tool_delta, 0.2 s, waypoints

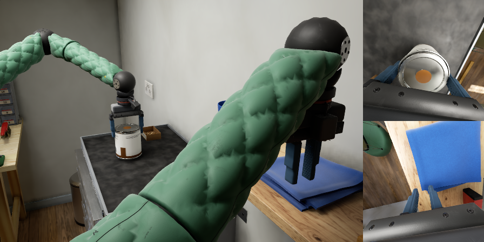R 199 258 470, 0 100 0, 93 0 37, 26. L -226 459 1197, 0 100 0, -92 0 -40, 105. Camera 1529, 0 33 95, 100 1 0

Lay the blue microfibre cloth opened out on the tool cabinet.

R500499500500500500500 L500500489500500500490
